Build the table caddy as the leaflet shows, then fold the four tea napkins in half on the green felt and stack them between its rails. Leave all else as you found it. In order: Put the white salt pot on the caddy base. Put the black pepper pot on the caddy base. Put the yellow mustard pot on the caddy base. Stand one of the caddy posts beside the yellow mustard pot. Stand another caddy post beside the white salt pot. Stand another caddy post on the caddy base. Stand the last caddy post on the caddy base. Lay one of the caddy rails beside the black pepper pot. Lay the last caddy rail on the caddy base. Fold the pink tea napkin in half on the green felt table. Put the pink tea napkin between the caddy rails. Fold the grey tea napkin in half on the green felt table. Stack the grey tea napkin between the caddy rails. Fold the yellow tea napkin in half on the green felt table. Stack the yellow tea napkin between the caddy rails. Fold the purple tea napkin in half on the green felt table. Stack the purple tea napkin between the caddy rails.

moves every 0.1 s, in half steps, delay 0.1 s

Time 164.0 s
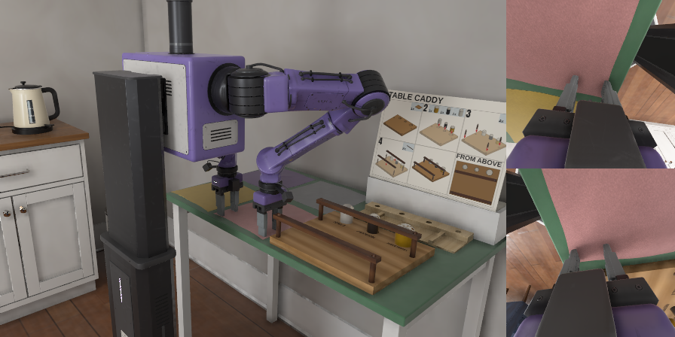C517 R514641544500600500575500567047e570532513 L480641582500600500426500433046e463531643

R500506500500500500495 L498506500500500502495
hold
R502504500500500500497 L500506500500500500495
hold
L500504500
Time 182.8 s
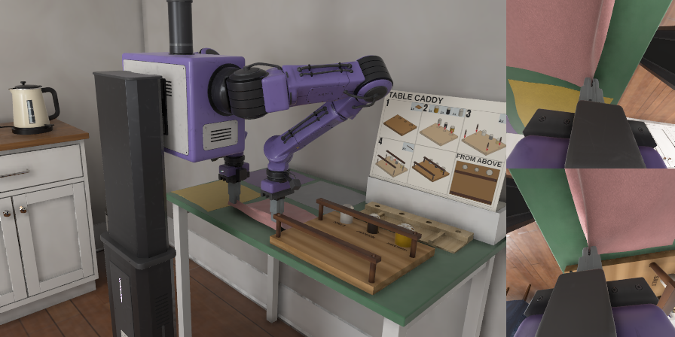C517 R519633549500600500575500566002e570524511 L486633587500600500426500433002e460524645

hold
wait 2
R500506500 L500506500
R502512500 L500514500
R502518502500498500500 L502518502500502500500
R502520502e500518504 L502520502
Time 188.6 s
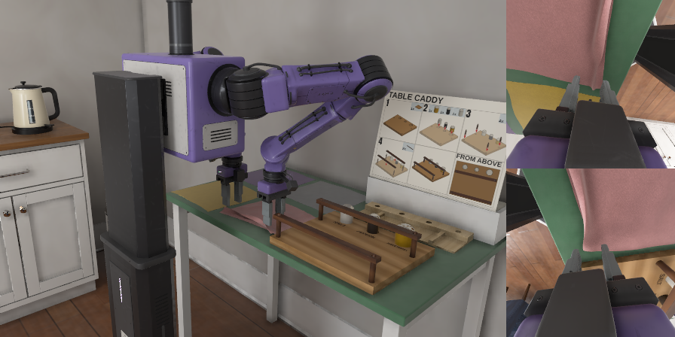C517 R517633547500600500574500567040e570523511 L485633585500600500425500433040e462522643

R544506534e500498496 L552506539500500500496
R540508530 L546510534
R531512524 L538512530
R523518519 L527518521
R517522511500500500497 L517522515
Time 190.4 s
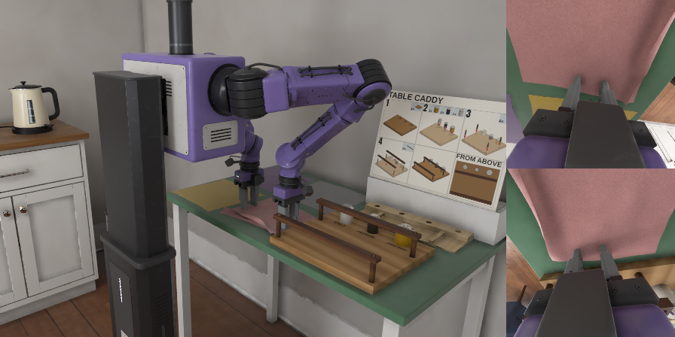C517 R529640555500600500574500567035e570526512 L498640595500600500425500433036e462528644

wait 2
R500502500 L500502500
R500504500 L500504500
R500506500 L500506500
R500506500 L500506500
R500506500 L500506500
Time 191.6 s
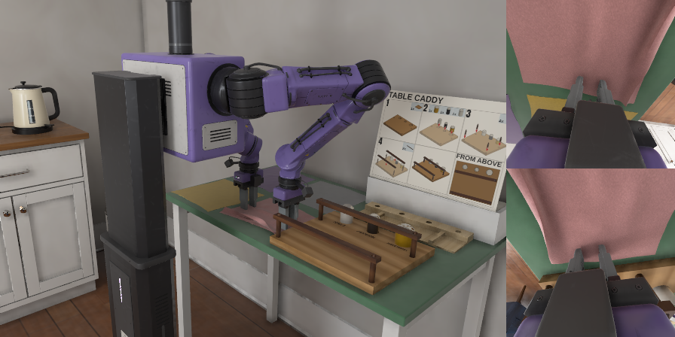C517 R529641555500600500574500567031e570526513 L498641595500600500425500433029e462528644

hold
R502504502500500500495 L500506500498500500495
hold
R502504500500500500497 L500504500
hold
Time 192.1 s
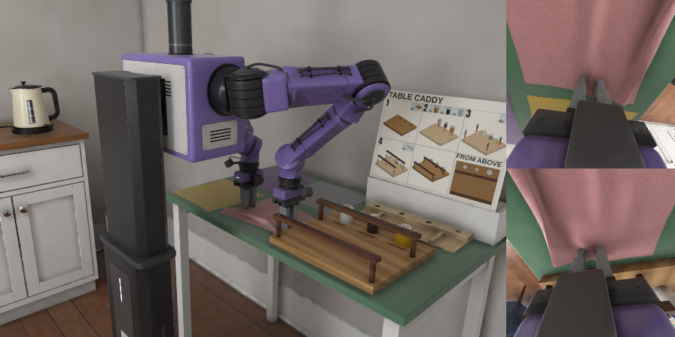C517 R529641555500600500574500567022e570526513 L498641595500600500425500433020e462528644

R502504500500500500495 L500504500500500500495
hold
R502504500500500500495 L500506502500500500495
hold
L502504502500500502497
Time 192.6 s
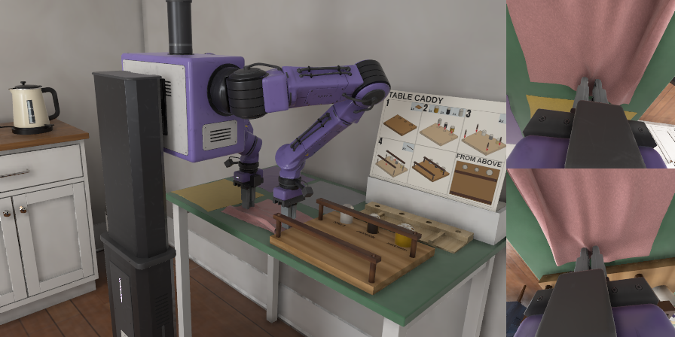C517 R529641555500600500574500567009e570526513 L497641595500600500425500433012e462528644

R502506500
R502506500500500500497 L502506502500500500497
hold
R502504500500500500497 L500504502500500500497
hold
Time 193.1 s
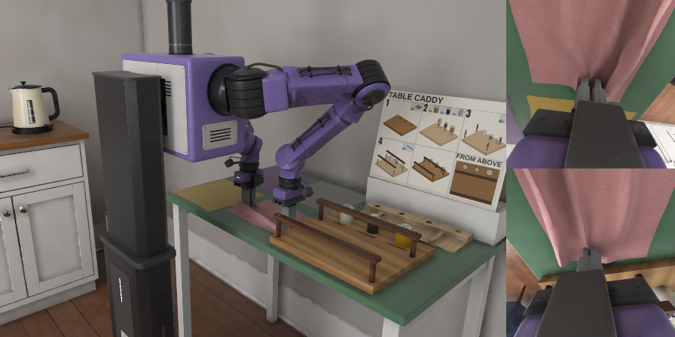C517 R529641555500600500574500567003e570526513 L498641595500600500426499433010e462528644

hold
R502506500 L500506502
hold
R502504500500502500504
hold
L500504502
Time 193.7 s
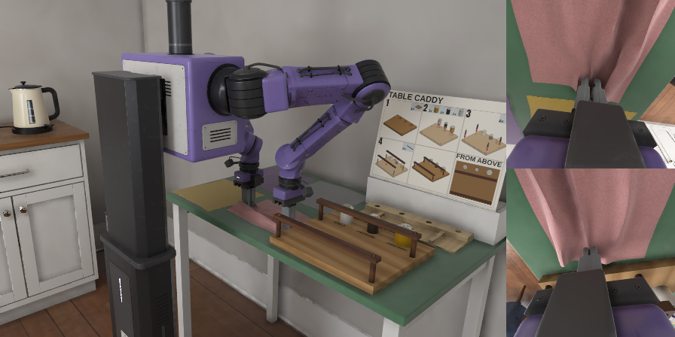C517 R529641555500600500574500567002e570526513 L498641595500600500426499433010e462528644

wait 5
R502500500 L500500504
R502496500 L502496504
R504488502 L502488504
R504478502 L500482504502502500500
R504470504 L502472506502502500497
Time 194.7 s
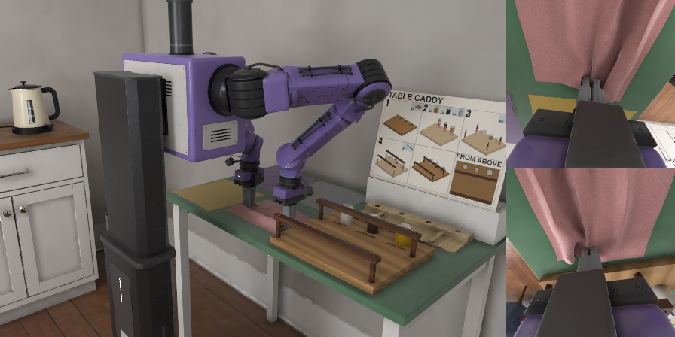C517 R529640556500600500575500567002e570526513 L498639595499600499426499433006e462527644

R506464506 L502466508
R509462510 L507462510
R513460513 L509460512
R515460519 L513460515500500498497e482476509
R519458521 L515460515e481478511
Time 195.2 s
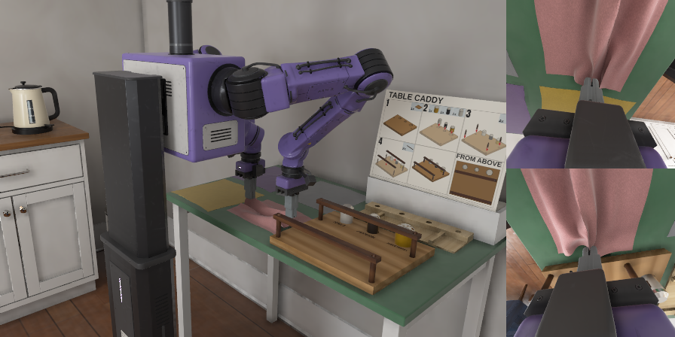C517 R531632557500600500575500567002e569519511 L499632597500600500425500434001e460521644

R519460523e497478488 L515460517e482478509
R521460523e497478488 L515458519500500500504e484476507
R521460523e497480490 L515458519e482476505
R521458523e496478492 L517460519e484478505
R521462525e496480492 L517462521e484482505
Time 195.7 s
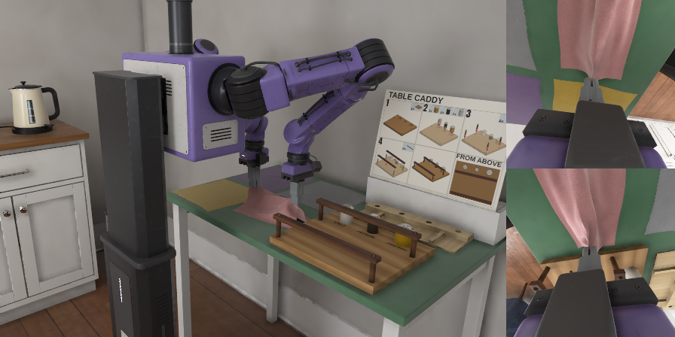C517 R535623562500600500575500567002e569514508 L502623601500600500425500434001e456516646

R523464525e496484494 L519464523e486484505
R525468527 L521468523e486486505
R529472526 L525472525e492490502
R529476526 L529476526e494496502
R532478528 L532480528
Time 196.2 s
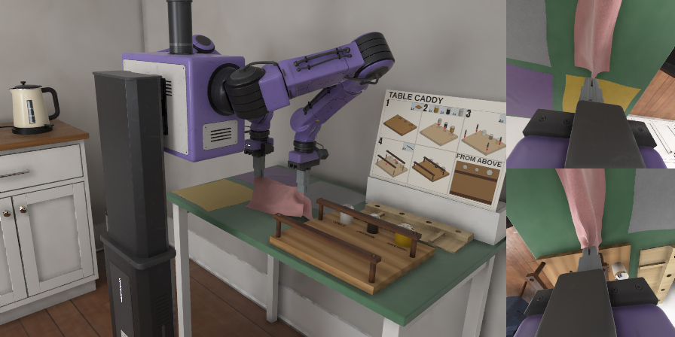C517 R541616568500600500575500567002e568510507 L507615606500600500425500434001e453512647

R532482528 L532482528
R532482528 L532482528
R529484526 L529484526
R525486523 L525486523
R519490517 L519490515
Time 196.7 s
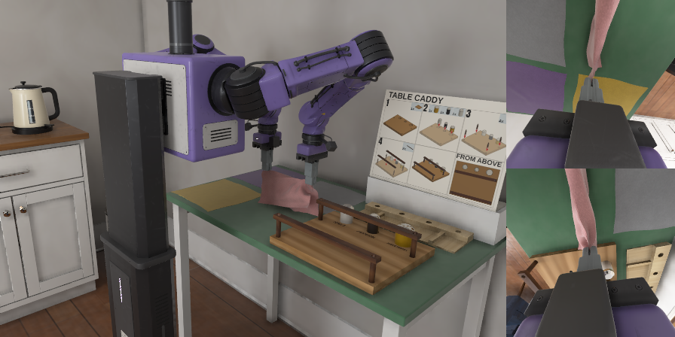C517 R547611574500600500575500567002e568509508 L514612612500600500425500434001e452512648

R515492511 L513492511
L506496506
hold
hold
L500500500
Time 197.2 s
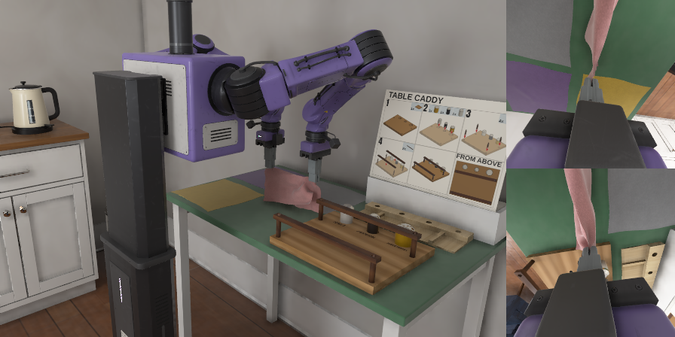C517 R550610576500600500575500567002e567509508 L516610614500600500425500434001e452512647

hold
hold
hold
hold
hold
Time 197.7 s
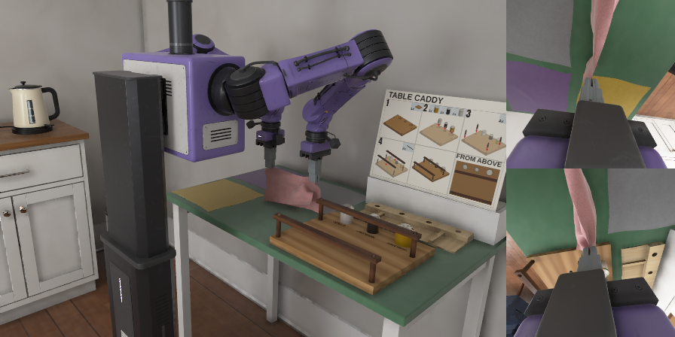C517 R550610576500600500575500567002e567509508 L516610614500600500425500434001e452512647

hold
hold
hold
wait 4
R498504498 L498502498
R494508496 L494506496
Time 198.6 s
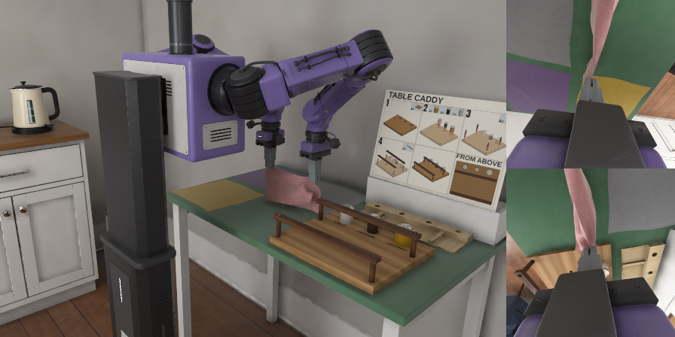C517 R550610576500600500575500567002e567509508 L516610614500600500425500434001e452512647

R490514493 L490512493
R487516491 L487518489e502510502
R483522485e504512500 L483522483500498502500e504512502
R479524483e504514500 L479526479
R473526479 L475526475
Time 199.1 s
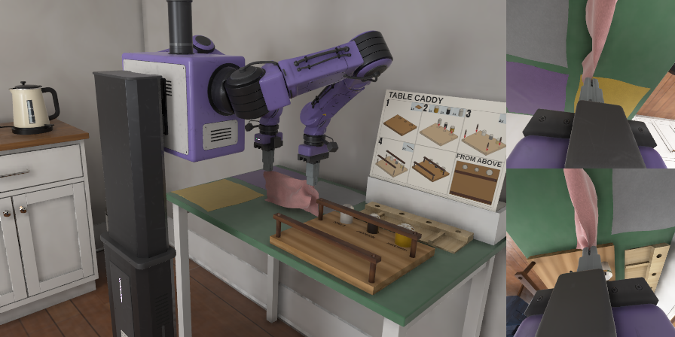C517 R548613574500600500575500567002e568510509 L514613612500600500425500434001e453513648

R471526475 L473526475
R469524474500498500500 L471524474
R468522472 L468522472
R466520472 L466520470
R466520470 L466520470
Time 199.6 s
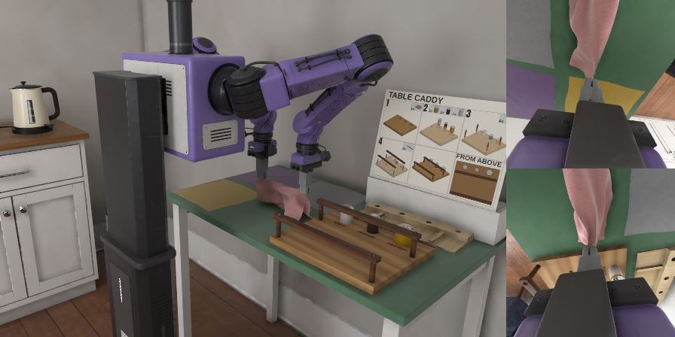C517 R542619569500600500574500567002e568511509 L508619607499600501426500433001e454514647

R466520470e502510498 L464520470e502508502
R466522470 L466522470e504508500
R466524472 L466524472e506512500
R468526472 L468526472
R468528472 L468528472
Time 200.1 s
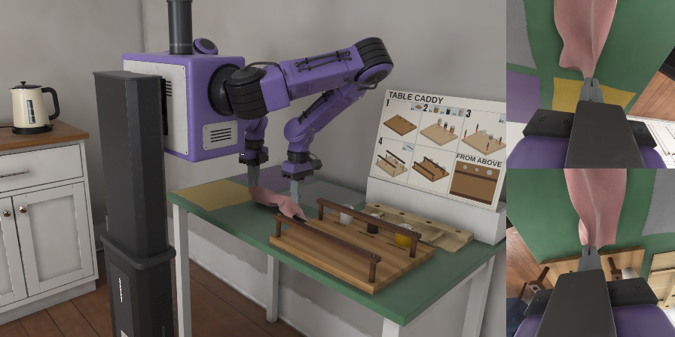C517 R534623563500600500574500567002e568513509 L501623600500600501426500433001e456515646

R471530474 L471530474
R469530474 L471530474
R471530474 L471530474
R471530475e504528506 L471530475
R473530475 L473530475
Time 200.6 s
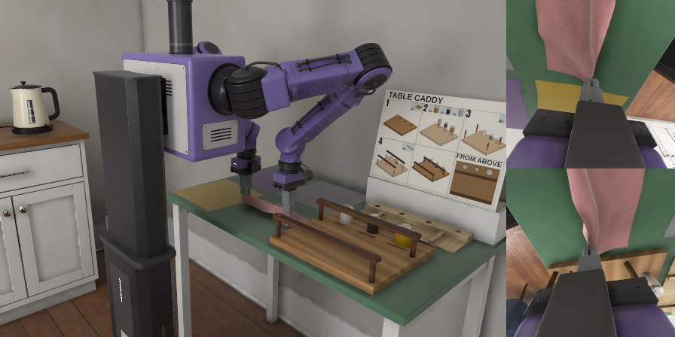C517 R528630557500600500574500567002e569517512 L494630594499600500426500433001e459518645

R475528477 L473528477
R477526479 L475526477e508526498
R477524479 L477524479e508524498
R477522481 L479522481
R481518483 L481518485
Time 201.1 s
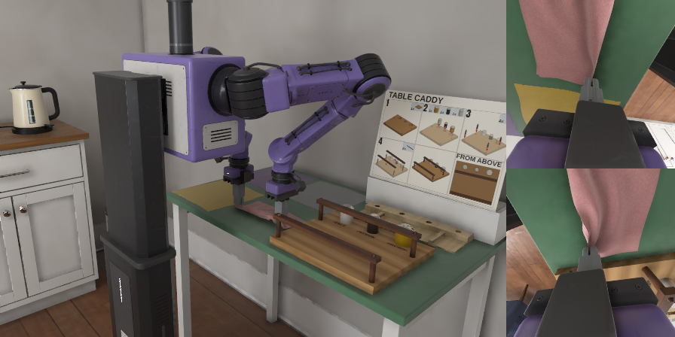C517 R522636552500600500574500567002e569523514 L489636589499600500426500433001e462523643

R485516487 L485516487
R489512489 L487512491
R492510492 L492510492
L494508496
hold
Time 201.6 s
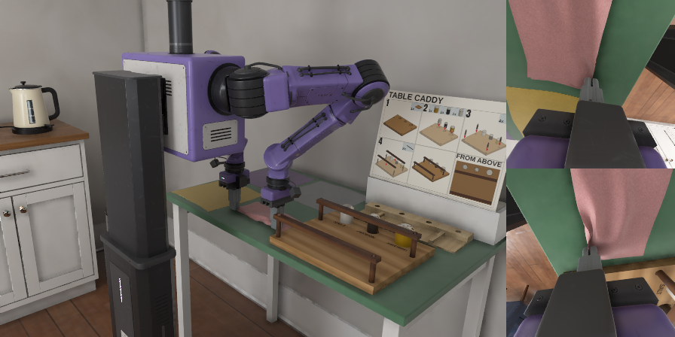C517 R519639549500600500574500567002e569526515 L486639586500600501426500433002e463526642

hold
hold
R496500496500500500510 L496500496500500500510
R492500492500500500516 L492498492500500500516
R487498489 L487496489
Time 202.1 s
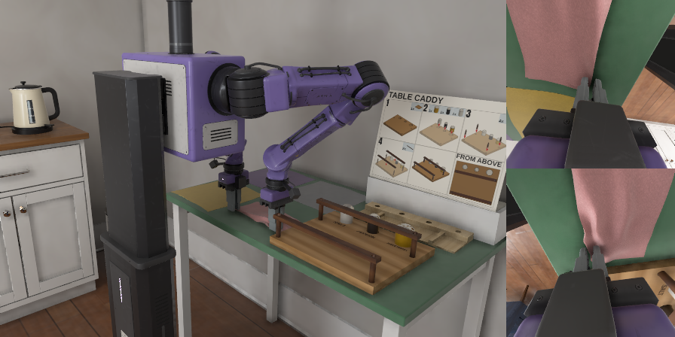C517 R519640549500600500574500567018e569527515 L485639586500600501426500433018e464526642

R485498487500500500506 L483494487500500500506
R483498485 L483496485
R481498485500500500506 L481496485500500500506
R481498485 L481498485
R483496485 L483496485
